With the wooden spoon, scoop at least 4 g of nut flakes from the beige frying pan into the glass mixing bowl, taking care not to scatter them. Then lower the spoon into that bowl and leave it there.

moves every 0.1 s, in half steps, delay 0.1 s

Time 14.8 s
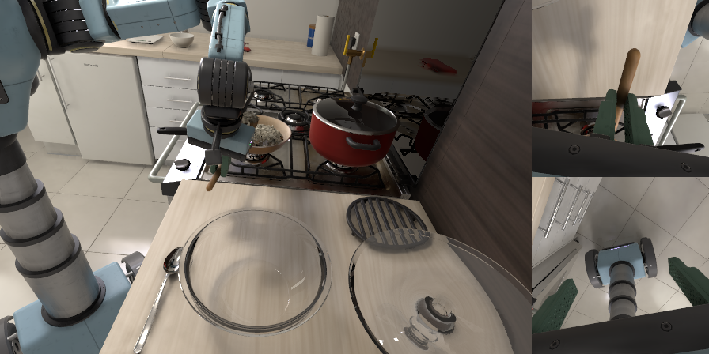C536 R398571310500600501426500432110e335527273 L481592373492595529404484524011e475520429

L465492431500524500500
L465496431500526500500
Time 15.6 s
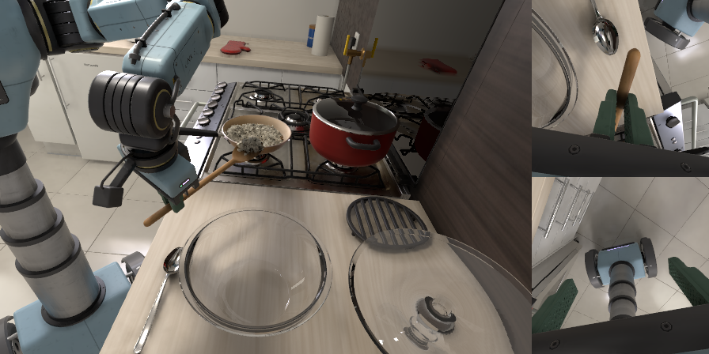C536 R398571310500600501426500432110e335527273 L466590343503595530421484560011e469519399

L475498444498526500500
L477500447500526500500
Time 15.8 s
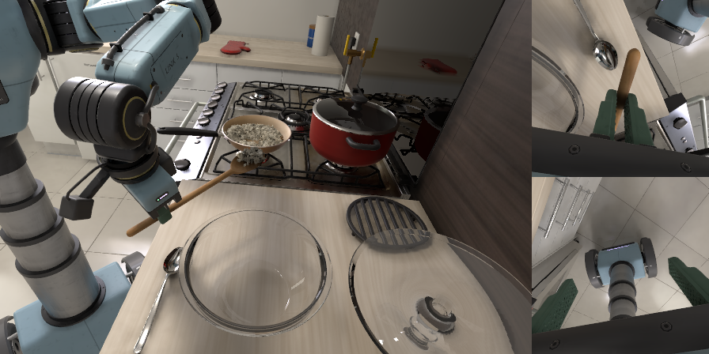C536 R398571310500600501426500432110e335527273 L462590336506595529429484568011e466519393

L479500447500528500500e470500452
L480500449500528500500
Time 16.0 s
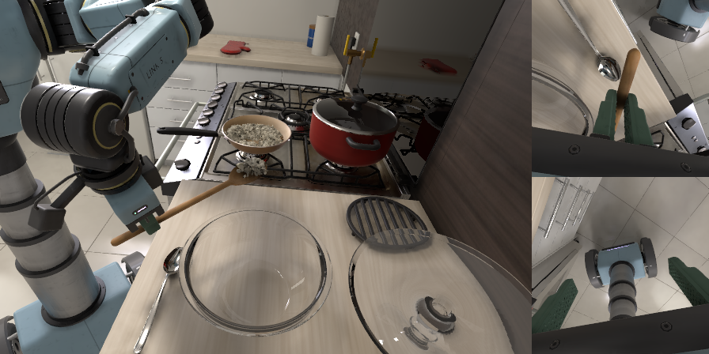C536 R398571310500600501426500432110e335527273 L460590330509596528436484575011e463520387

L484498452500526500500
L486500454498526500500
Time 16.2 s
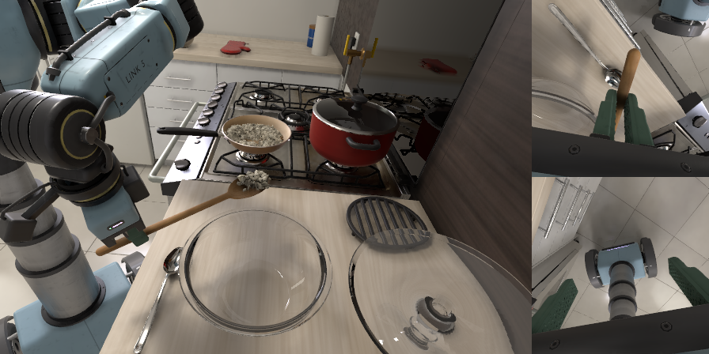C536 R398570310500600501426500432110e335527273 L458590325512596527445484582011e460520382

L488500454498528500500
L492498457498526500500
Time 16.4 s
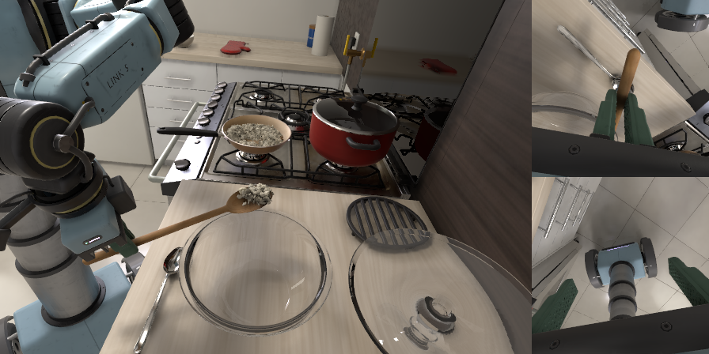C536 R398571310500600501426500432110e335527273 L456590319514596525453484587011e457521378

L493496459496524501500
L496494467489518511500
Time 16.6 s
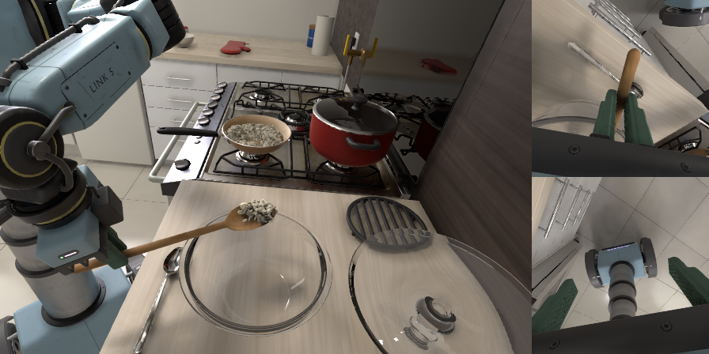C536 R398571310500600501426500432110e335527273 L455590314517596523462484591011e454522375

L499490478483512520500
L501488490479506523500
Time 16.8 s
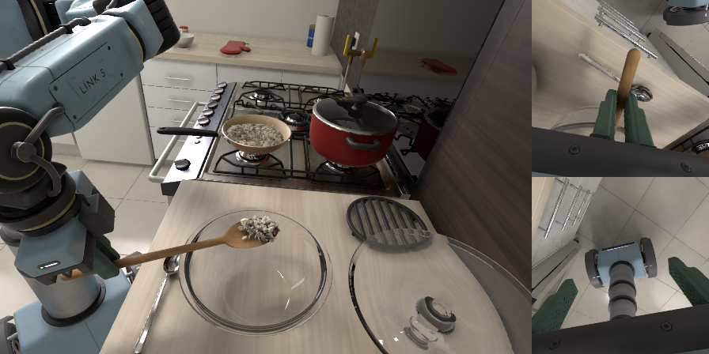C536 R398571310500600501426500432110e335527273 L454590311516597520469486594011e454523374

L503488496477500525500e537502543
L506486499477498525500e536502547
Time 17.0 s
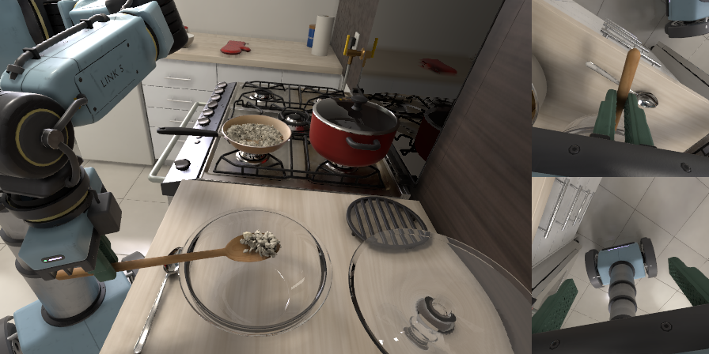C536 R398571310500600501426500432110e335527273 L455588309506599510474492596011e457524377

L508484501477496525500e536506549
L510482501477494525500
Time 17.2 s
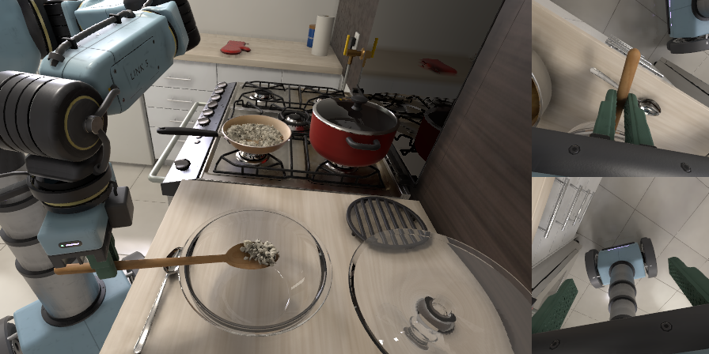C536 R398571310500600501426500432110e335527273 L455587309496600501473498596011e461524382

L514482502477494523500
L516480502475494521500
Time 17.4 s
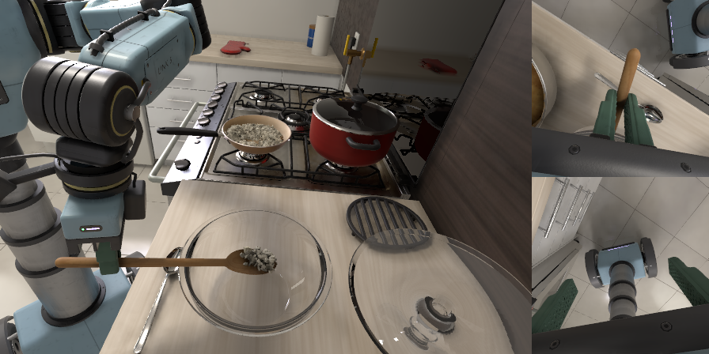C536 R398570310500600501426500432110e335527273 L456585309489599494472503596011e465525388

L516480502473492521500
L516482504474488517500
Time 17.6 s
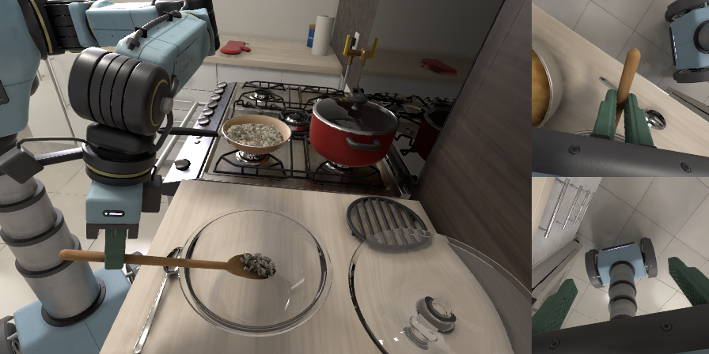C536 R398571310500600501426500432110e335527273 L458583309479596482468511594011e468527394

L516482502472486512500
L510482497471484508500e519506555
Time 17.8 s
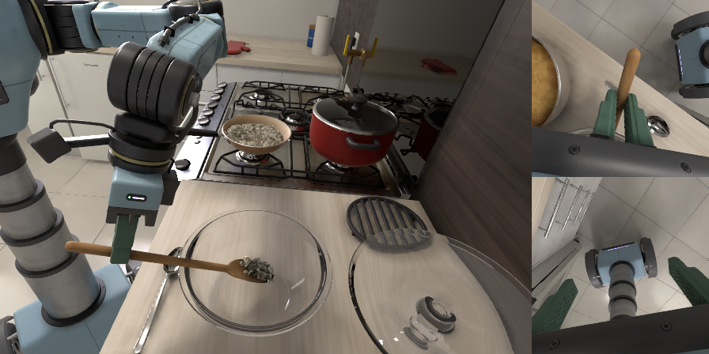C536 R398571310500600501426500432110e335527273 L460581310473592471463518591011e471529400

L508484497471482506500
L508484497471480504500
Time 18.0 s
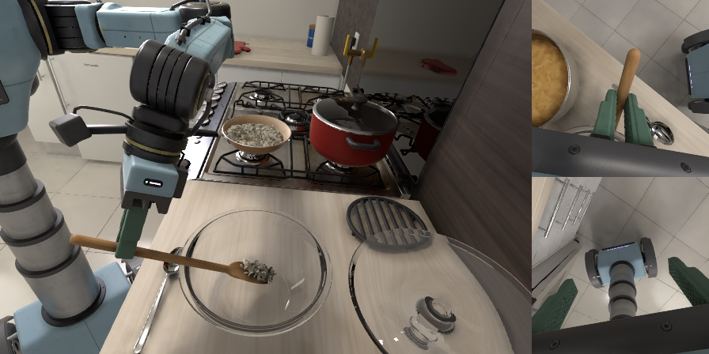C536 R398571310500600501426500432110e335528273 L461579309472587459457527586011e474530406

L508484499473480505500
L508484501473480505500
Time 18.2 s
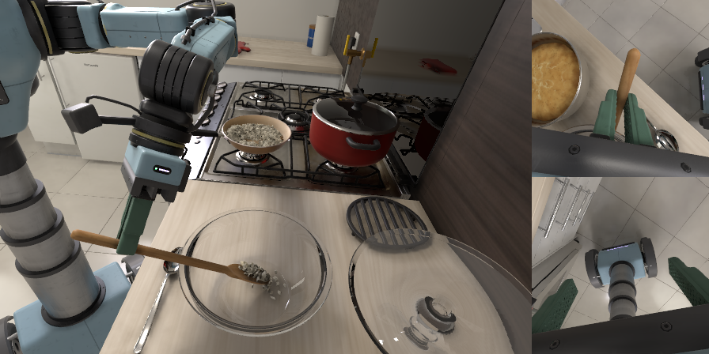C536 R398571310500600501426500432110e335528273 L462577309474581448450535579011e475531412

L508486501473482505500
L506488503475486503500
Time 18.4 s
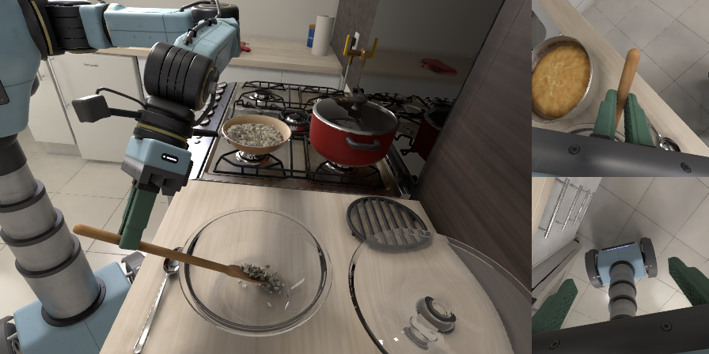C536 R398571310500600501426500432110e335528273 L463575309477575438444542571011e476532418

L504490503482490502500
L502496502492494501500
